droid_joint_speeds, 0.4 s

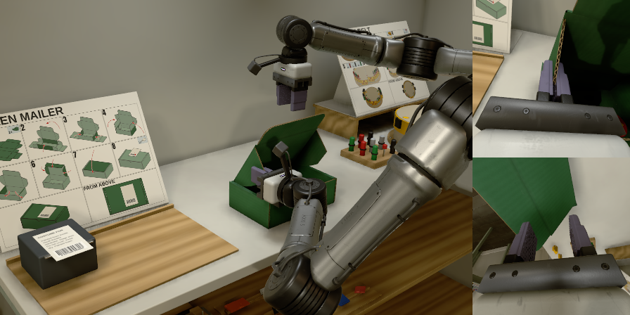R joints 83 1 -72 65 78 -104 -18, 588 56 266, -2 0 -100, 98 -18 -2, 50. L joints 18 36 -48 113 -46 -52 82, 549 192 120, 100 0 -2, 0 -100 1, 2. Torso joints 478. Base. Camera -373 1031 673, 71 -59 -38, -63 -77 2

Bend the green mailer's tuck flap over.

[0.01, -0.36, 0.01, -0.69, 0.17, -0.11, -0.62, 0.47, 0.00, 0.00, 0.00, 0.00, 0.00, 0.00, 0.00, 1.00, 0.000, 0.000, 0.000, 0.000]
